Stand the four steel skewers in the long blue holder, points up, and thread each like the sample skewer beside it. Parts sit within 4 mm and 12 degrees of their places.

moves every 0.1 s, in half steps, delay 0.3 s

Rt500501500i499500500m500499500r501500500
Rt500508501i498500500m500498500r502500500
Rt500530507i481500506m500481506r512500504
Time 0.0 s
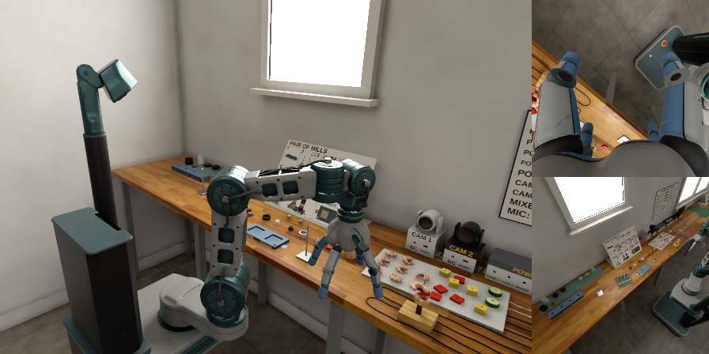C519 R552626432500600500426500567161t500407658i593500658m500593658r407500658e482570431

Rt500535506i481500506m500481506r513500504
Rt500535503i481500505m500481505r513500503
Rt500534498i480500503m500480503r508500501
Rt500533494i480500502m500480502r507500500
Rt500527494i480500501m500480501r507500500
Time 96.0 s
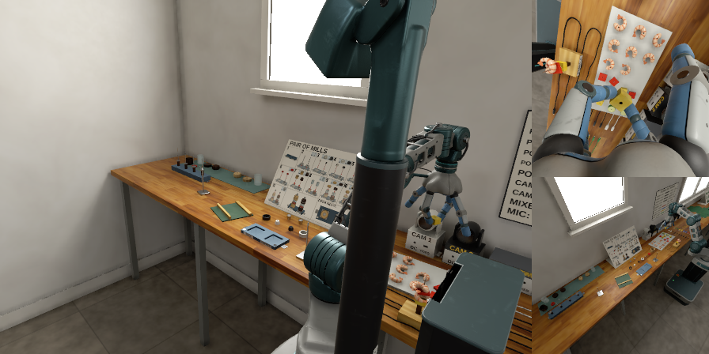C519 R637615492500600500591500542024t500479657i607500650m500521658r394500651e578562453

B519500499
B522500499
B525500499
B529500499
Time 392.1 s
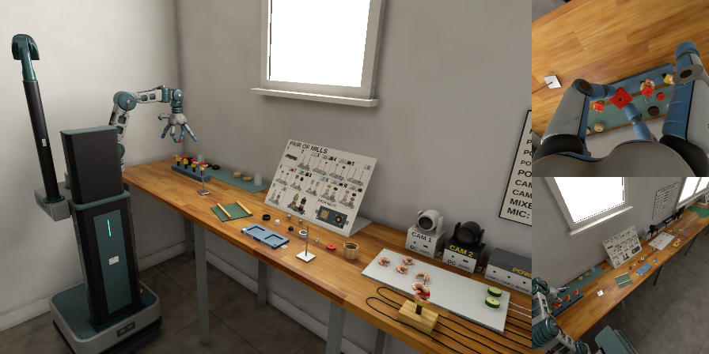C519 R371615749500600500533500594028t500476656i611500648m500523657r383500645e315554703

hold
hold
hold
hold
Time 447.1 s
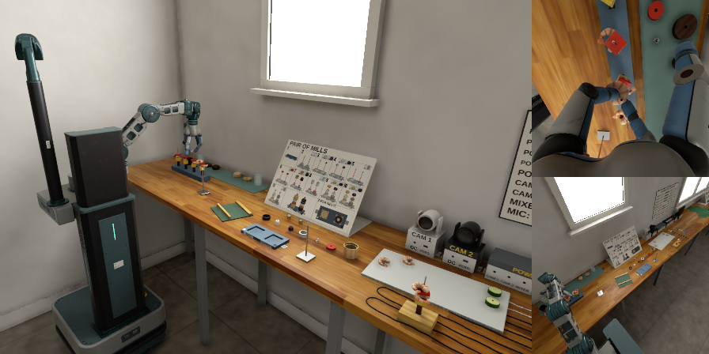C519 R391634758495600502599506486013t500483657i610500648m500515657r390500648e345570707

R500540500
R503530499i500500499m500495497
R500520500t500504498i499500501m500494497r502500501
R497510501m500495498
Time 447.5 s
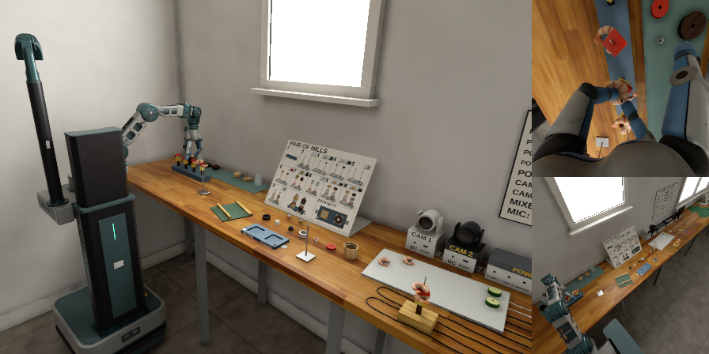C519 R391642758493600503599507486013t500483657i610500648m500516657r389500648e343569707

Rt500503499m500496499
Ri501500500r499500500
Rm500495498
Ri501500499r499500499
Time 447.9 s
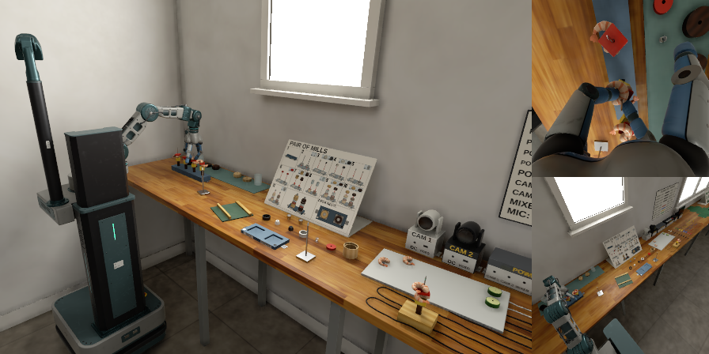C519 R391644758494600503599507486013t500484657i610500649m500516657r391500649e342569708

Rt500501499m500498499
Rt500500499i499500500m500501500r501500500
Rt500498500m500502500
Rt500497500m500503500
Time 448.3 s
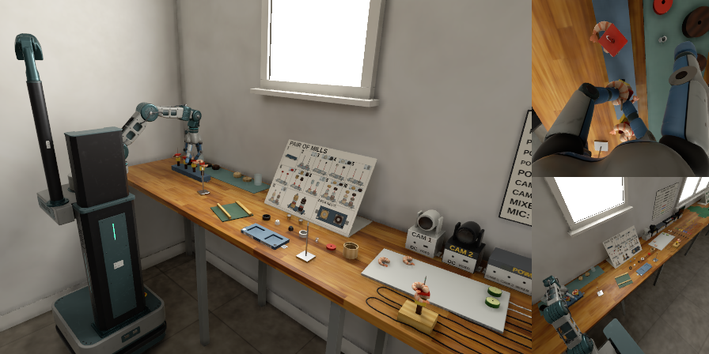C519 R391644758494600503599506486013t500484657i611500649m500516658r390500649e342569708

hold
hold
R501488498
R501466496
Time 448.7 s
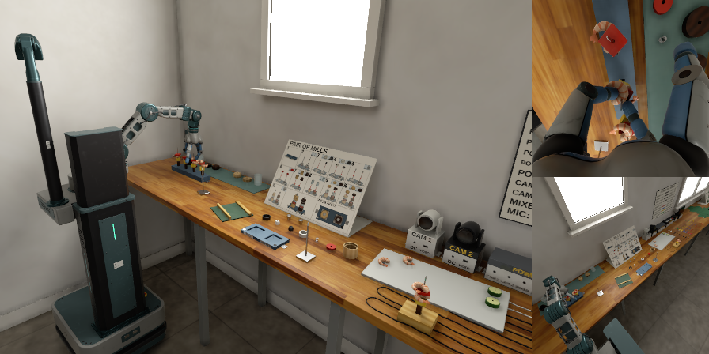C519 R391644758494600503599506486018t500481657i610500649m500518658r390500649e342569708

R500444481500506500500
R498432453500516500500i506500496r494500496
R496434425500524500500i510500493r491500493
R496444405502530501500i511500492r490500492
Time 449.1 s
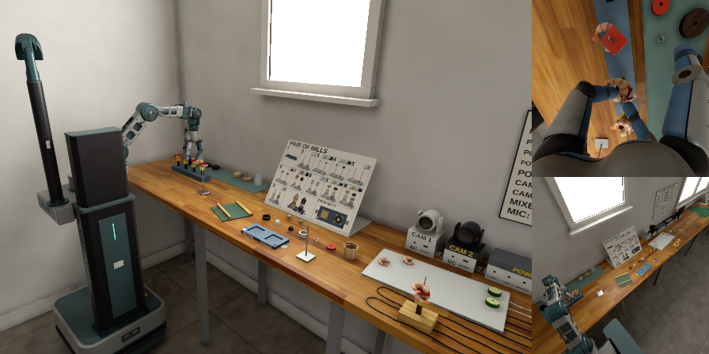C519 R391636755494600503598506483020t500480657i610500649m500519658r390500649e342567706

R495452396502532501500i508500494r491500493
R496454394501532503500i506500495r495500496
R496458400499532502500r496500497
R497462409499530502500
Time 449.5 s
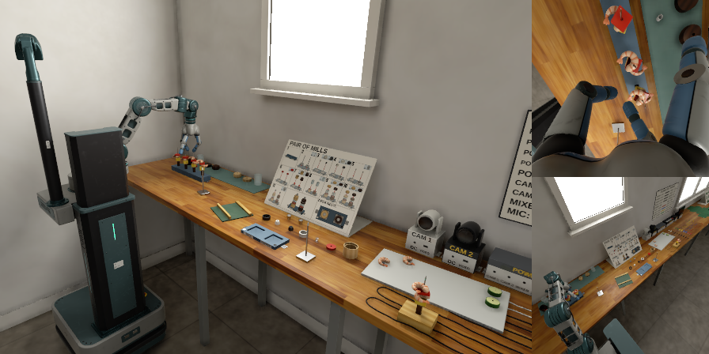C519 R390626739496600505594506466020t500480657i620500641m500519658r380500641e335558694

R494468425499524502500
R496476438500520500500
R500484454500514500500
R497490470499510502500
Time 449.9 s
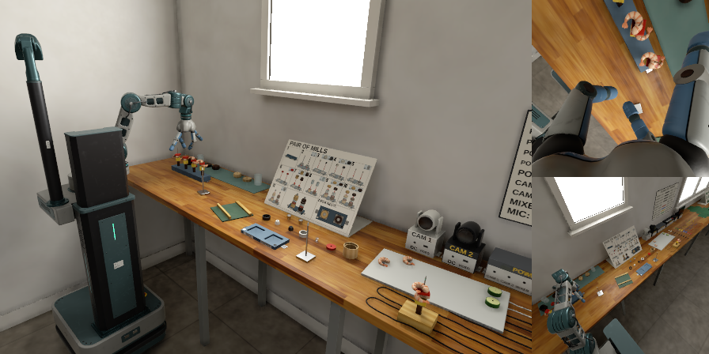C519 R389617720497600507585506447020t500480657i624500639m500519658r376500638e330553683

R500494481
hold
hold
hold
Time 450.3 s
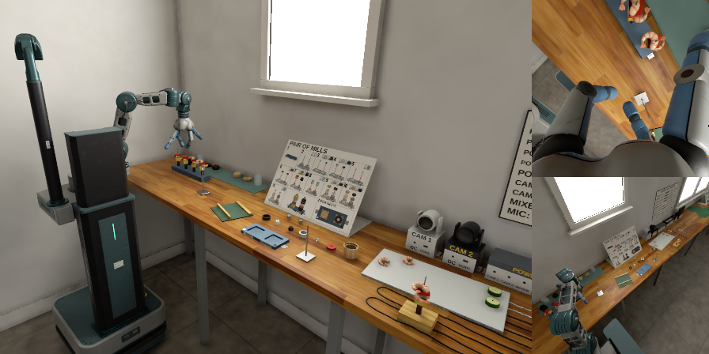C519 R389614713497600507580506440020t500480657i624500639m500519658r376500638e329552678

hold
hold
B498500500
B493500500
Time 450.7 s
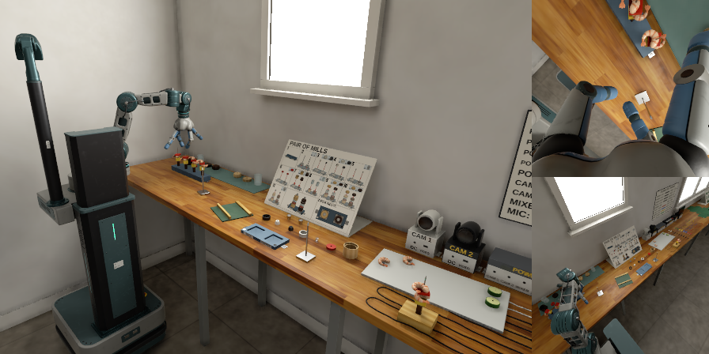C519 R389614713497600507580507441020t500480657i624500639m500519658r376500638e330552678

B488500500
B483500500
B478500499
B472500499
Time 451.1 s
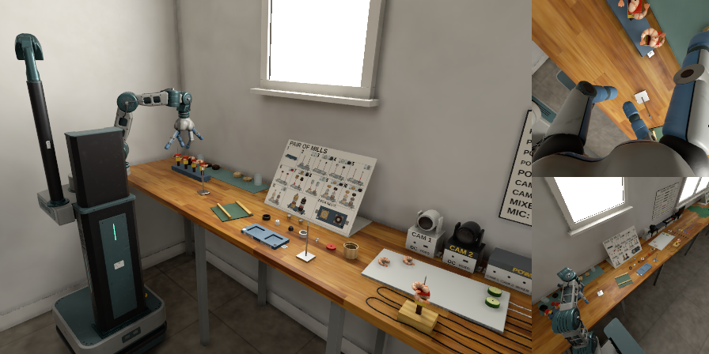C519 R391614711497600507580507441020t500480657i624500639m500519658r376500638e332552677

B468500499
B464500499
B459500499
B454500499
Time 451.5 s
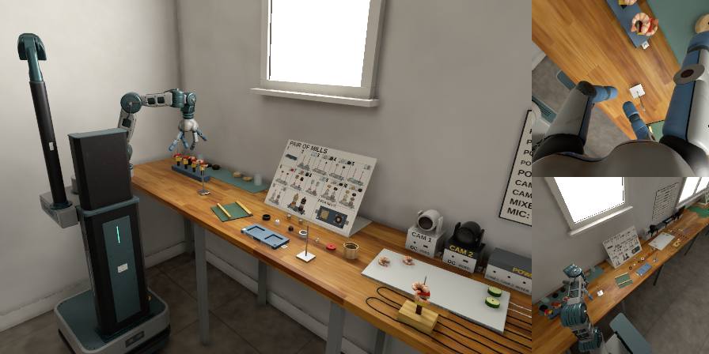C519 R400614703497600507580507441020t500480657i624500639m500519658r376500638e340552669

B451500498
B447500498
B444500498
B440500498
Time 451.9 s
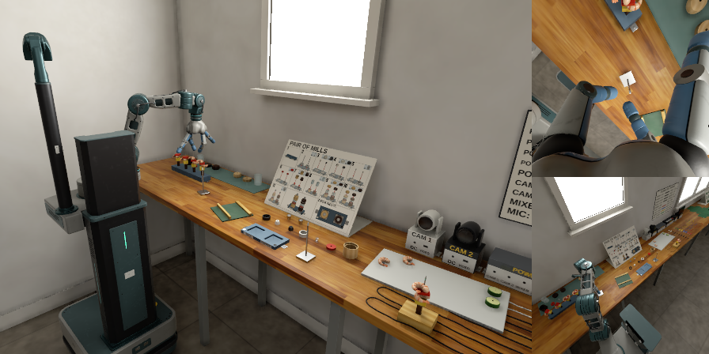C519 R416614688497600507580507440020t500480657i624500639m500519658r376500638e355552655

B437500498
B435500498
B433500498
B430500498
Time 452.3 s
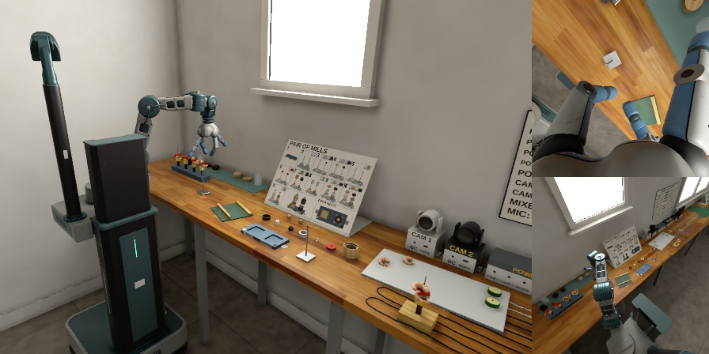C519 R433614672497600507580507440020t500480657i624500639m500519658r376500638e374552638

B428500498
B427500498
B427500498
B426500498
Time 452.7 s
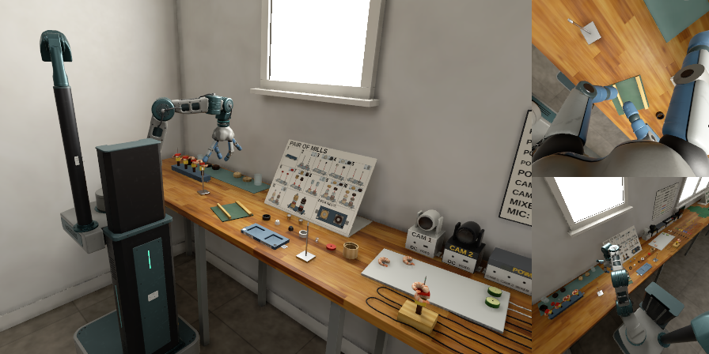C519 R456614650497600507579507439020t500480657i624500639m500519658r376500638e396552617

B425500498
B425500498
B426500497
B426500497
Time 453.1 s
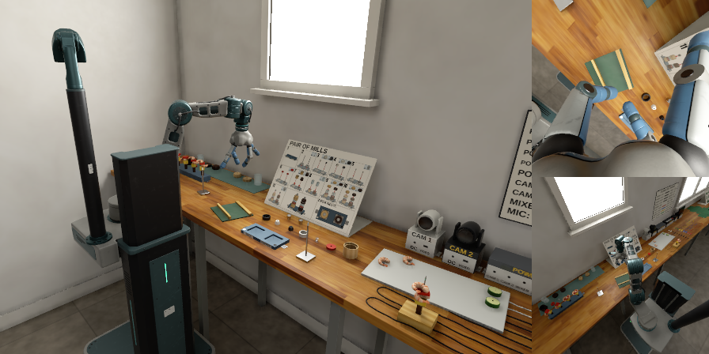C519 R483614624497600507579507439020t500480657i624500639m500519658r376500638e420552594

B427500498
B429500498
B431500498
B433500498
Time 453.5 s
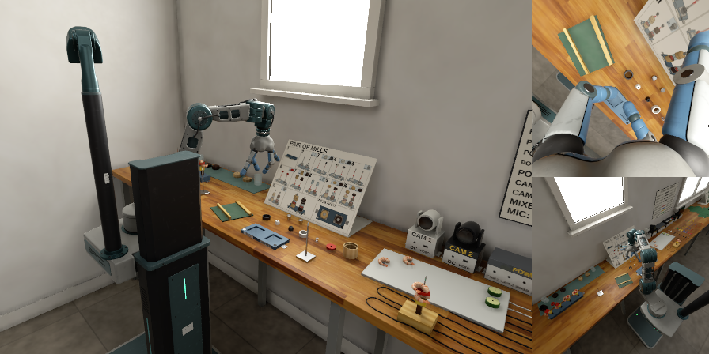C519 R506614601497600507579507439020t500480657i624500639m500519658r376500638e443552571

B435500498
B438500498
B441500498
B444500499
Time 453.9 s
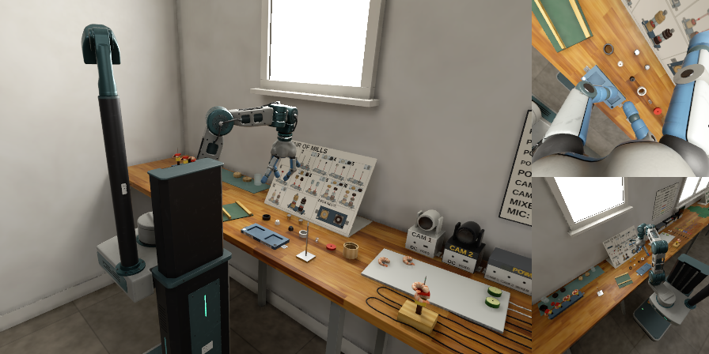C519 R527614581497600507578507438020t500480657i624500639m500519658r376500638e464552551

B448500499
B452500499
B456500499
B460500499
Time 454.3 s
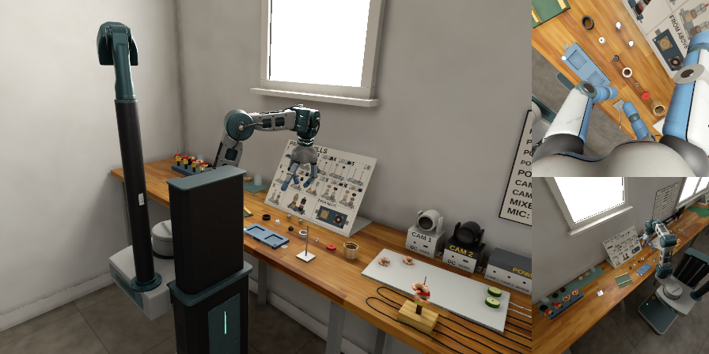C519 R545614564497600507578507438020t500480657i624500639m500519658r376500638e482552533

B464500499
B469500499
B474500499
B479500499
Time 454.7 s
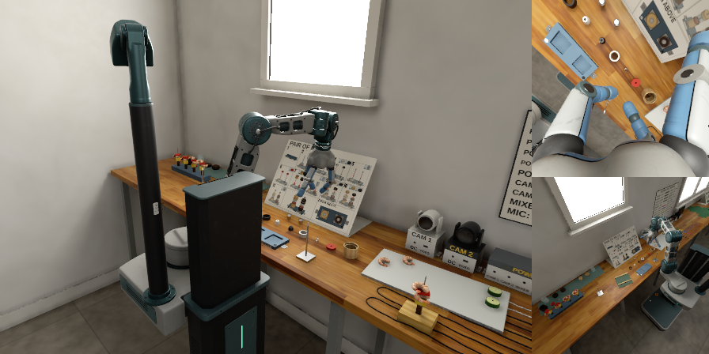C519 R557614551497600507578507438020t500480657i624500639m500519658r376500638e495552520

B484500499
B489500500
B493500501
hold
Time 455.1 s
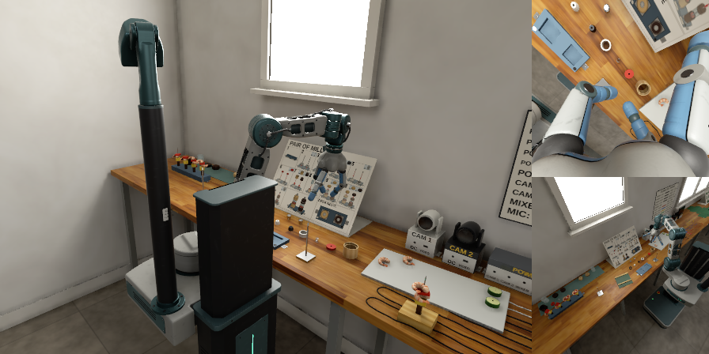C519 R563614545497600507578507437020t500480657i624500639m500519658r376500638e502552514

hold
hold
R514514494500504500500 B500500500
R533532483500510500500
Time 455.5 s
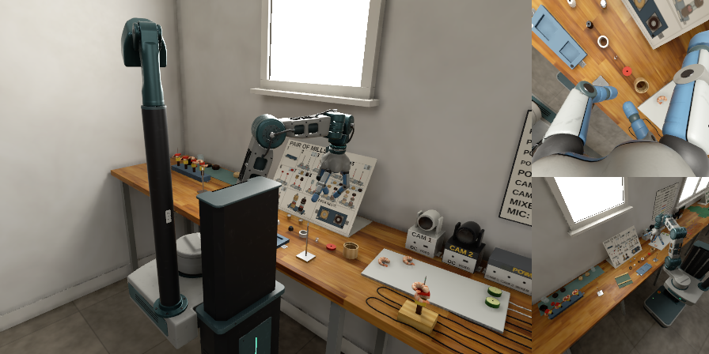C519 R564614544497600507578507437020t500480657i624500639m500519658r376500638e503552512

R552550474500516500500
R566562468501520498500
R575570463501524498500
R578572459501526498500
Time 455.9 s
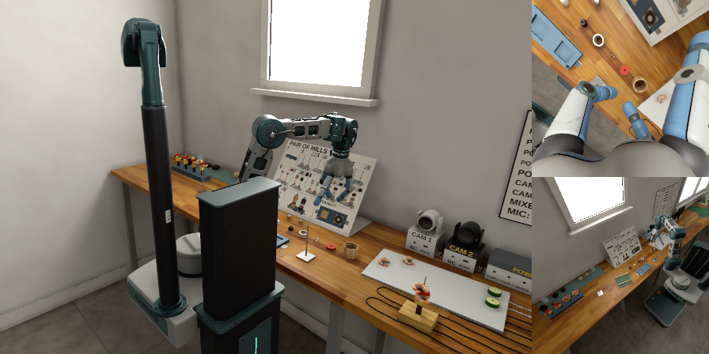C519 R570620542497600508573507432020t500480657i624500639m500519658r376500638e505553513

R580574460501526496500
R580574460501524496500
R577574461501524496500
R577572463501524496500
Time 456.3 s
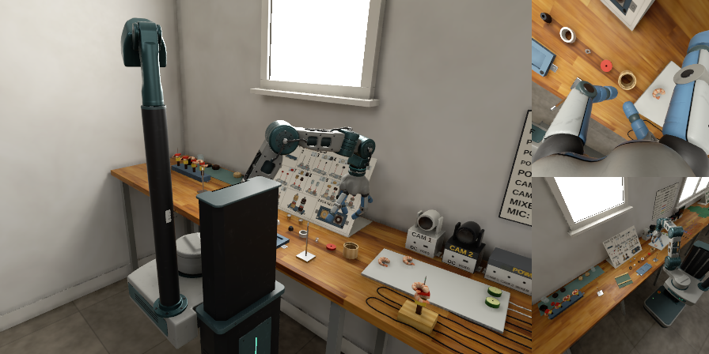C519 R588637533499600509559508419020t500480657i624500639m500519658r376500638e518559512

R570568465501522496500
R561560471501520496500
R550548476501516498500
R540536481501512498500
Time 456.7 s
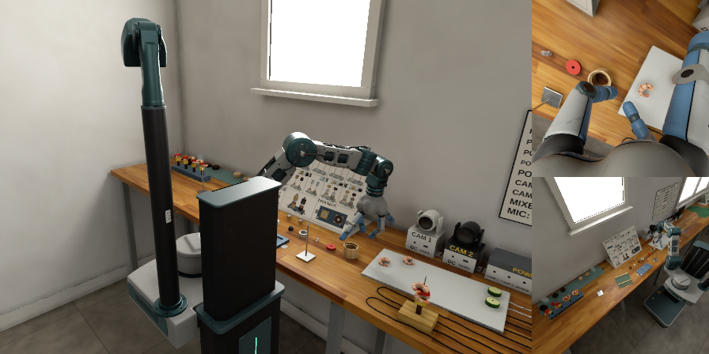C519 R601650526501600510547508412020t500480657i624500639m500519658r376500638e531568509

R527526488501508498500
R517516493499506497500
R509508497
hold
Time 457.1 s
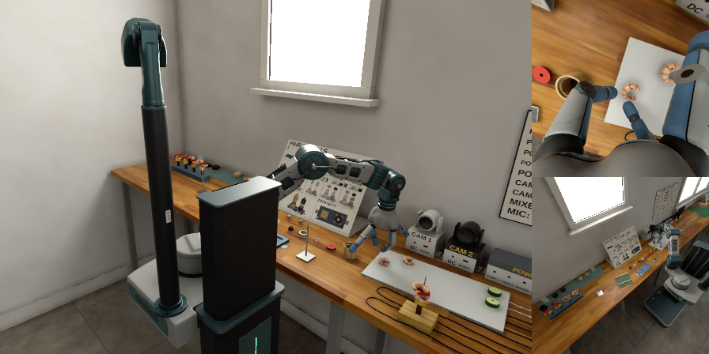C519 R610659522503599510538508408020t500480657i624500639m500519658r376500638e539576507

hold
hold
hold
R500518500
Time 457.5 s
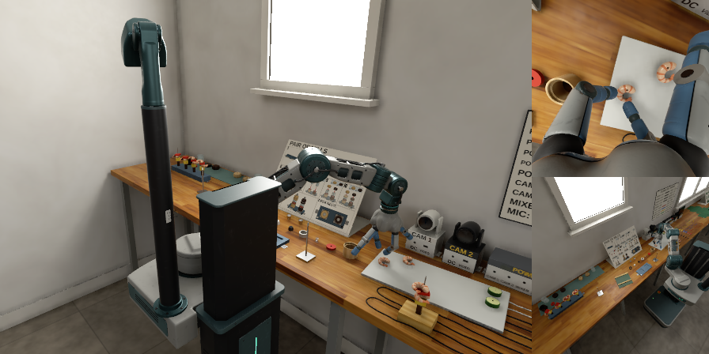C519 R611659521503600509537507407020t500480657i624500639m500519658r376500638e539577507

R500534500
R502542501502498501500
R502536501
R501528498
R500518500
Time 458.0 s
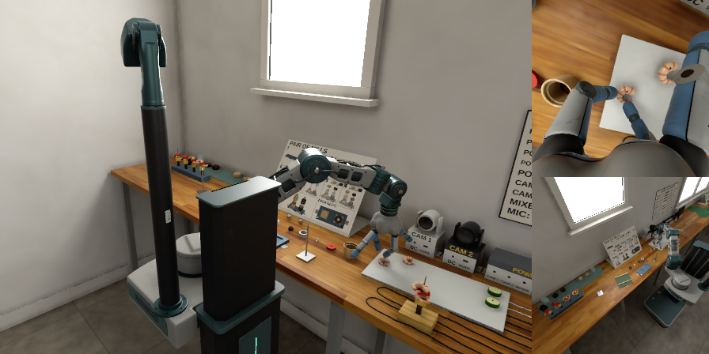C519 R611664521503600509537507407020t500480657i624500639m500519658r376500638e541579507

R500510500
hold
hold
Rm500501500
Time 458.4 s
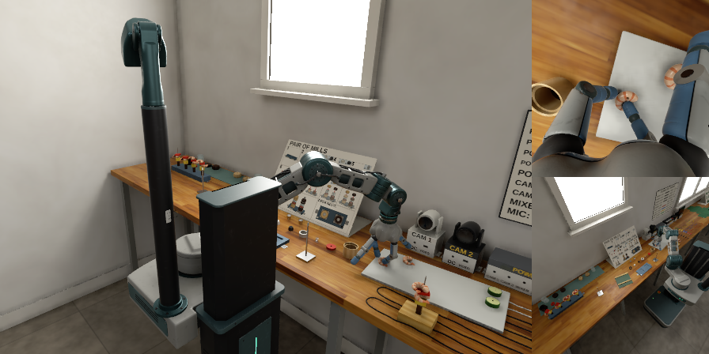C519 R611669521503599510538508408020t500480657i624500639m500519658r376500638e542581507

R500500500
hold
hold
hold
Rm500501500
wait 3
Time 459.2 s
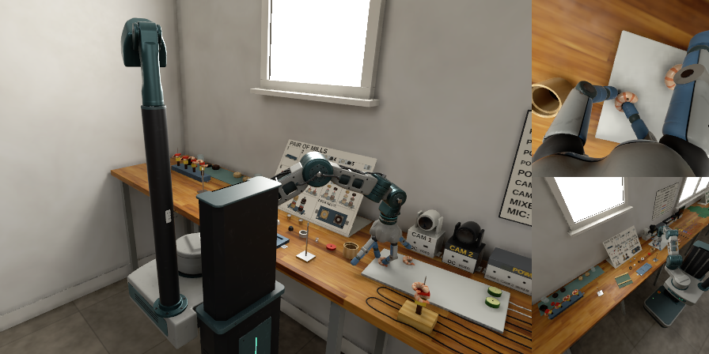C519 R611669521503599510538508408020t500480657i624500639m500519657r376500638e542581507

Rt500502500m500499500
Rt500504500m500496500
Rt500504500
Rt500504500m500496500
Rt500502500m500495500
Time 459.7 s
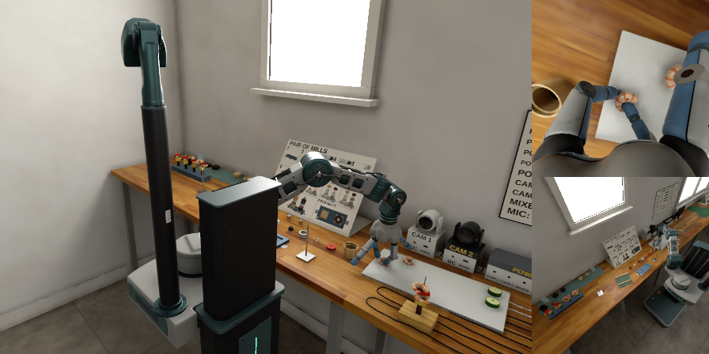C519 R611669521503599510538508408019t500481657i624500639m500519657r376500638e542581507

Rt500502499m500496498
Rt500505497i497500503m500493496r504500503
R500500500i493500506r507500506
Rt500506498i493500506m500493497
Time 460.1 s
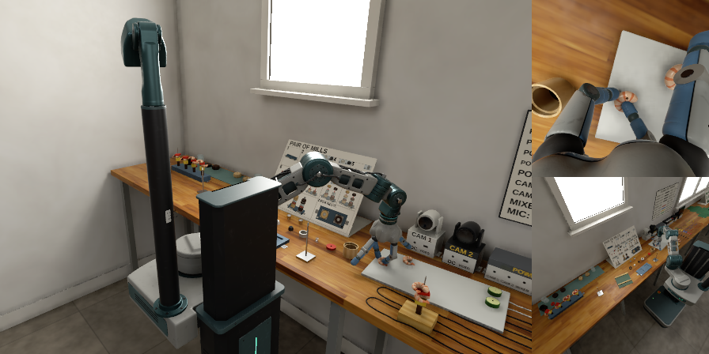C519 R611669521503599510538508408013t500484658i624500639m500516658r376500638e542581507

Ri493500506r507500505
Rt500505498i493500505r507500505
Ri494500504r507500505
R500500500i496500503r507500505
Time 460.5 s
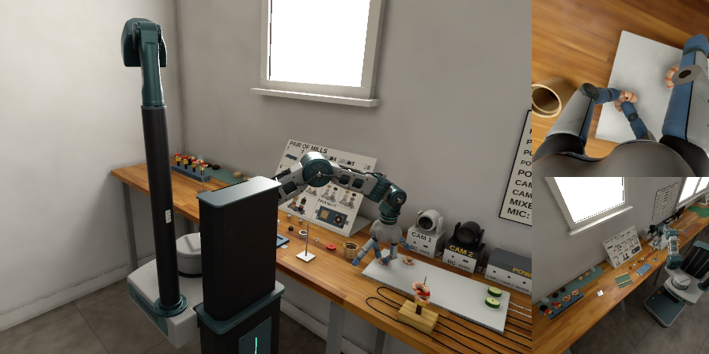C519 R611669521503599510538508408011t500485657i618500644m500515657r382500643e542581507

Ri494500504r507500505
R500494500498500499500r507500504
R499476502493498502500i498500501m500492496r505500503
R493454508489498503500i499500501
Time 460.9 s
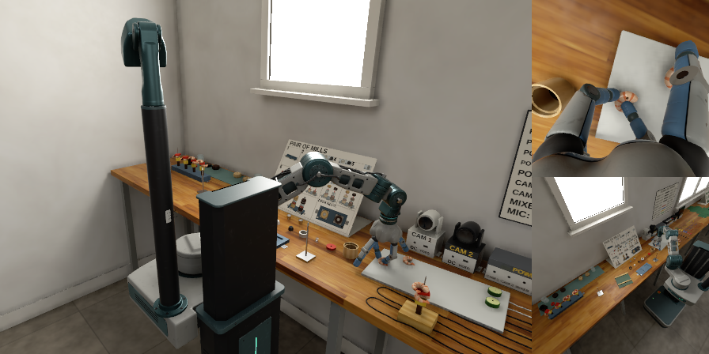C519 R611669521503599510538508408011t500486657i611500649m500515657r391500650e542581507

R477434520486494504500i498500501r503500501
R456426532488490505500
R438430545493486502500i501500499
R427440553498484499500i499500500e435436526
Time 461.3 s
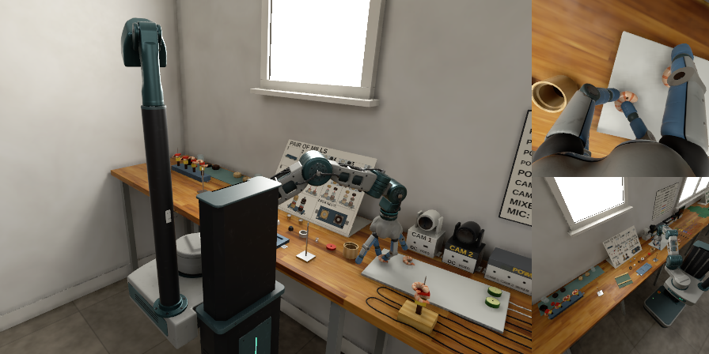C519 R610663522502600505539504408011t500485657i608500651m500515657r396500653e539578511

R422444555500482500500
R422444555501482503500i497500502m500493497
R423444558501482503500i496500502
R424444556502482501500
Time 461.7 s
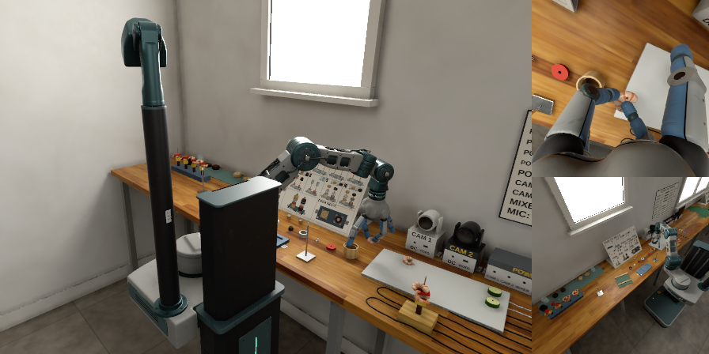C519 R596648533501600501550500413011t500485657i606500652m500515657r398500653e526566517

R422444555502482501500
R422444555501482503500
R423446558501482503500
R424446556501482503500
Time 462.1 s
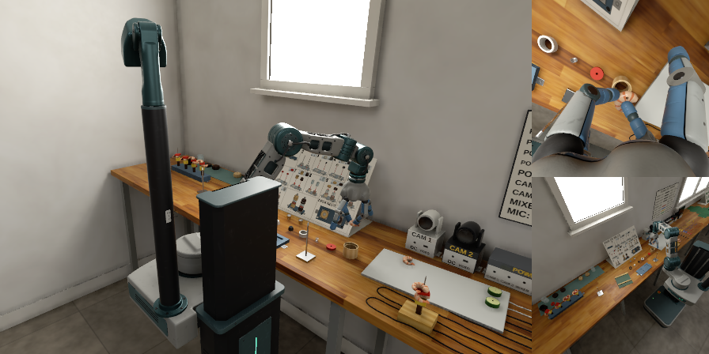C519 R582638543501600503559501420011t500485657i602500654m500515657r398500653e512557521

R424446554502484501500
R427448553502484501500
R435454547501484503500
R445460541501486503500e475494499
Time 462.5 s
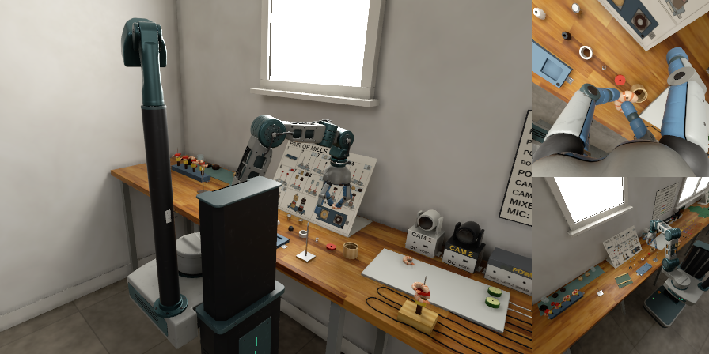C519 R564625556501600504570502429011t500485657i602500654m500515657r398500653e498553523

R456468532501490503500
R468476523501494503500
R478486516502496501500
R486494510502496501500
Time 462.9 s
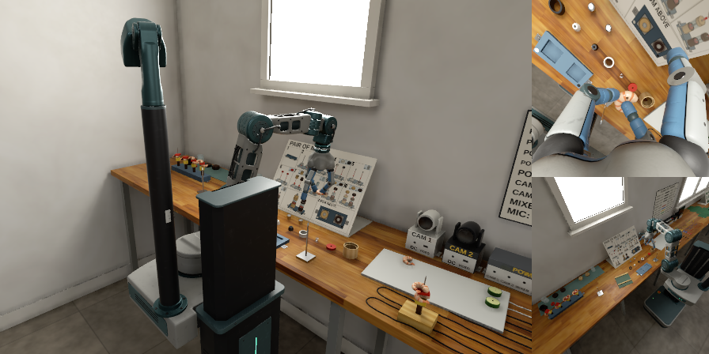C519 R552616565500600505577503436011t500485657i602500654m500515657r398500653e491551524

R492498504
hold
hold
hold
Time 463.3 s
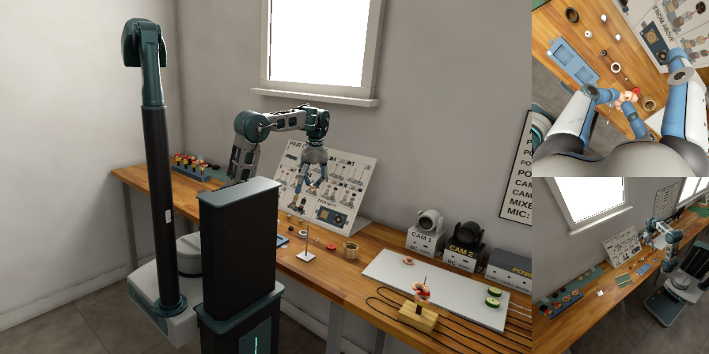C519 R549614567500600505578504438011t500485657i602500654m500515657r398500653e490551524

hold
B501500500
B505500500
B509500500
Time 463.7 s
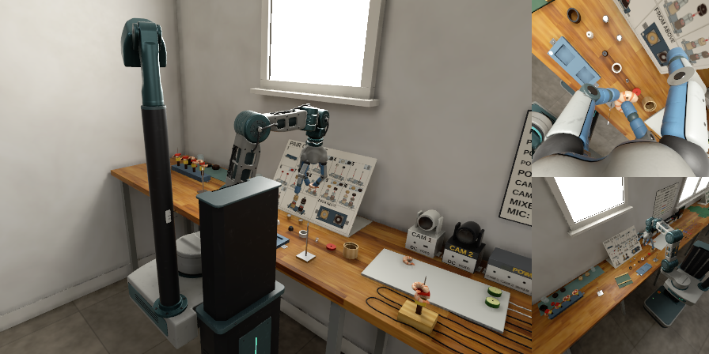C519 R549614567499600506578504438011t500485657i602500654m500515657r398500653e490551523

B514500500
B519500500
B523500501
B527500501
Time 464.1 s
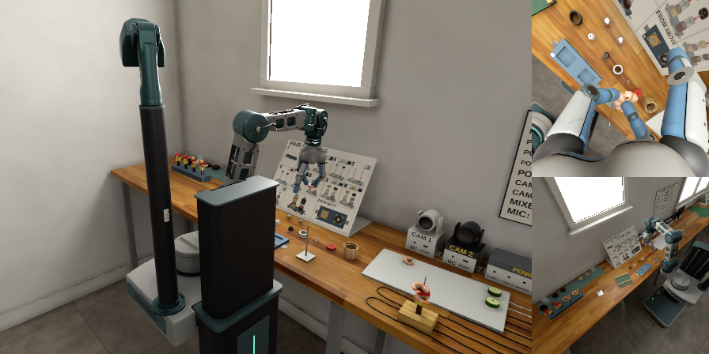C519 R545614570499600506578504438011t500485657i602500654m500515657r398500653e488551526

B531500501
B535500500
B539500500
B543500501
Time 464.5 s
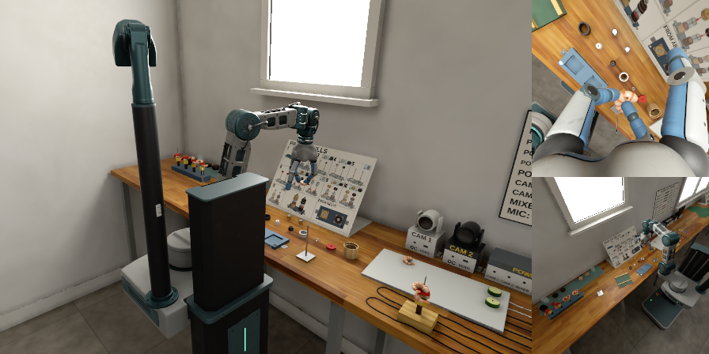C519 R538614578499600506578504438011t500485657i602500654m500515657r398500653e480551534

B547500501
B551500501
B554500501
B557500501
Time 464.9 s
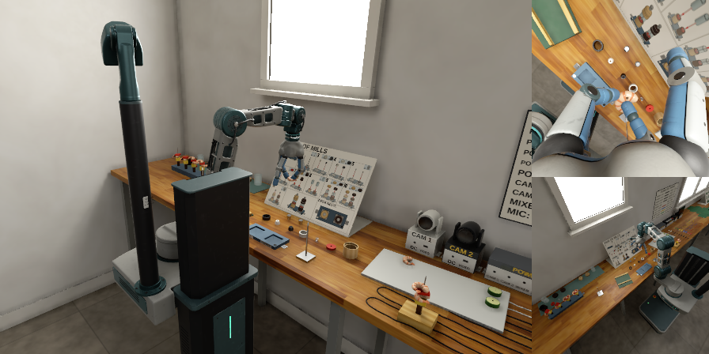C519 R525614591499600506579504438011t500485657i602500654m500515657r398500653e466551547

B559500501
B562500501
B565500501
B567500501
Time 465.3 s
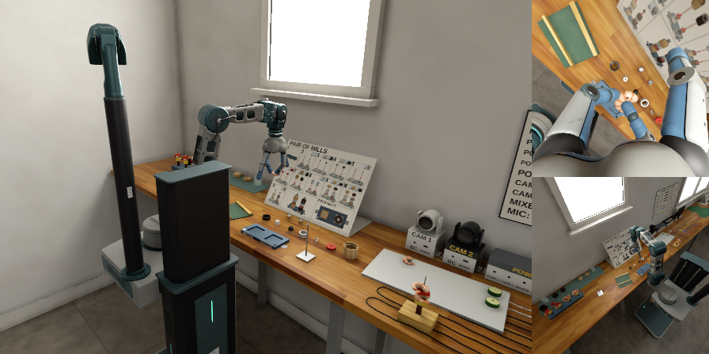C519 R504614611499600506579504439011t500485657i602500654m500515657r398500653e449551565

B569500501
B571500501
B572500501
B573500501
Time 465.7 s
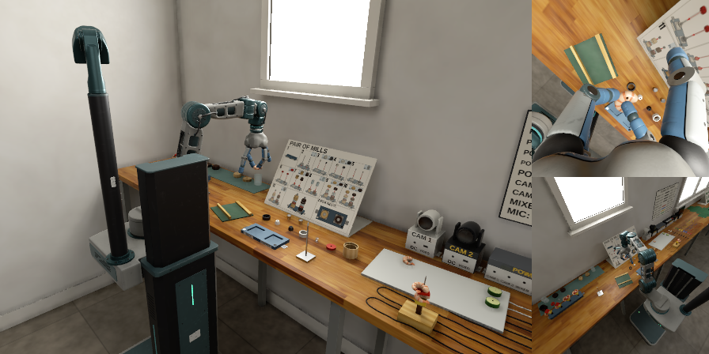C519 R486614629499600506579504439011t500485657i602500654m500515657r398500653e428551585

B574500501
B575500501
B576500501
B576500501
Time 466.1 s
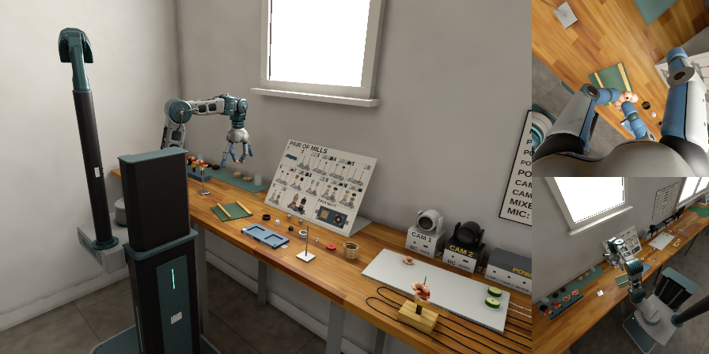C519 R460614655499600506579504439011t500485657i602500654m500515657r398500653e405551608

B575500501
B575500501
B574500501
B573500501
